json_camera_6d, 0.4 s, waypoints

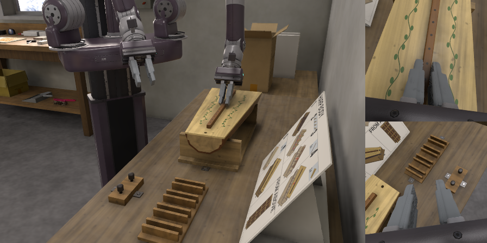R -105 -116 870, 27 90 -34, -94 16 -31, 30. L 147 -70 1087, -21 95 -23, -93 -12 33, 12. Base. Camera 516, -2 -92 -40
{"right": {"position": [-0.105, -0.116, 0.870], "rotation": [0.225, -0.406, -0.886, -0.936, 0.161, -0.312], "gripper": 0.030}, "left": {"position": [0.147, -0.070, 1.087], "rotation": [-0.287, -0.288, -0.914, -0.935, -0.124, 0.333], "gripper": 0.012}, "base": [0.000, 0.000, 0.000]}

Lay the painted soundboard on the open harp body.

{"right": {"position": [-0.105, -0.116, 0.870], "rotation": [0.225, -0.405, -0.886, -0.936, 0.161, -0.312], "gripper": 0.030}, "left": {"position": [0.147, -0.070, 1.087], "rotation": [-0.286, -0.287, -0.914, -0.935, -0.125, 0.332], "gripper": 0.036}, "base": [0.000, 0.000, 0.000]}
